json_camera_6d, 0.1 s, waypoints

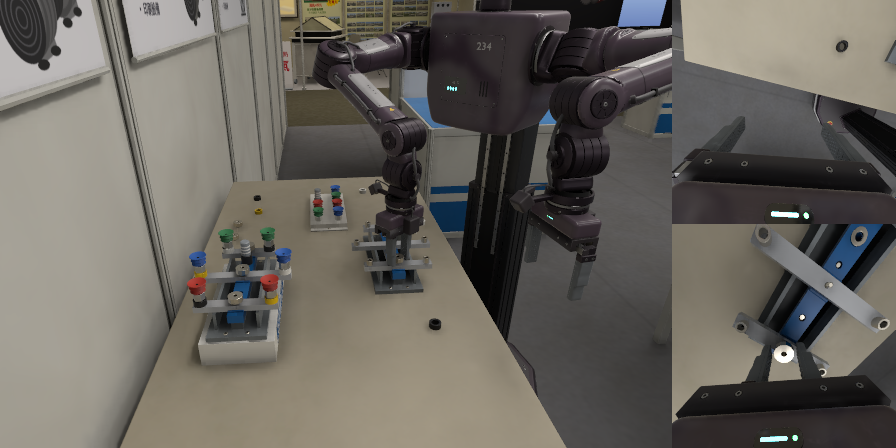R 144 77 1063, 2 90 43, 76 -29 58, 35. L 366 83 776, 2 90 44, -20 -42 88, 110. Base. Camera 609, -2 -90 -44
{"right": {"position": [0.144, 0.077, 1.063], "rotation": [-0.645, -0.319, 0.694, 0.764, -0.292, 0.576], "gripper": 0.035}, "left": {"position": [0.366, 0.083, 0.776], "rotation": [-0.979, 0.106, -0.175, -0.204, -0.423, 0.883], "gripper": 0.110}, "base": [0.000, 0.000, 0.000]}

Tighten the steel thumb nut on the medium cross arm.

{"right": {"position": [0.144, 0.077, 1.063], "rotation": [-0.828, -0.228, 0.512, 0.560, -0.370, 0.741], "gripper": 0.035}, "left": {"position": [0.366, 0.083, 0.776], "rotation": [-0.979, 0.106, -0.176, -0.204, -0.423, 0.883], "gripper": 0.110}, "base": [0.000, 0.000, 0.000]}
